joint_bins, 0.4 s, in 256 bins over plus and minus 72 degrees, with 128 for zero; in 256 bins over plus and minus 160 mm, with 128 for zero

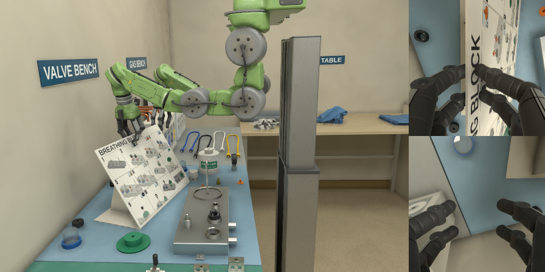R joints 14 -24 81 62 67 -151 -25, 476 -276 1079, 10 5 -99, 24 97 7, 48, tips 18 -32 146, 18 32 146, -18 32 146, -18 -32 147. L joints -13 -2 78 38 77 -153 67, 514 41 1102, -6 -20 -98, -96 28 1, 0, tips 19 4 144, 18 -10 146, -18 -6 146, -18 10 146. Torso joints 841. Base. Camera 130 1198 1407, 9 -96 -25, -100 -8 -3

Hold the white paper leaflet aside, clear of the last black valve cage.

128 128 128 128 128 128 128 96 128 128 128 128 128 128 128 128 128 128 128 128 129 123 133 128 132 123 123 0 128 129 129 128 128 128 128 128 128 128 128 128 128 128 128 128
